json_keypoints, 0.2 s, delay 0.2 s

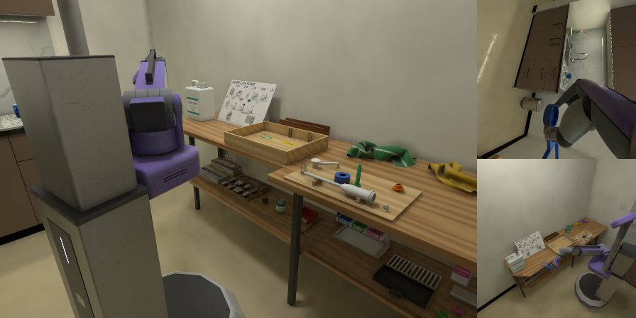R 430 572 1058, 55 43 -72, -61 79 1, 18, tips 15 19 122, 15 71 123, 7 32 71, -8 28 65, -17 30 57. Base. Camera -450 -715 1254, 73 57 -37, 60 -80 -2
{"arm": {"points": [364.0, 519.9, 1143.9, 441.2, 556.8, 1057.7, 418.1, 586.7, 1058.0], "thumb": [15.1, 18.8, 121.7], "index": [14.9, 71.1, 122.9], "middle": [7.1, 32.0, 71.1], "ring": [-8.1, 28.0, 65.5], "little": [-16.8, 30.5, 56.9]}, "base": [0.0, 0.0, 0.000]}

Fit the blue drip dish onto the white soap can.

{"arm": {"points": [363.9, 519.0, 1189.2, 436.6, 561.8, 1103.2, 422.6, 579.9, 1103.4], "thumb": [17.0, 41.1, 115.6], "index": [18.5, 47.8, 117.4], "middle": [7.1, 31.8, 71.6], "ring": [-8.2, 28.2, 64.6], "little": [-16.4, 30.5, 57.6]}}
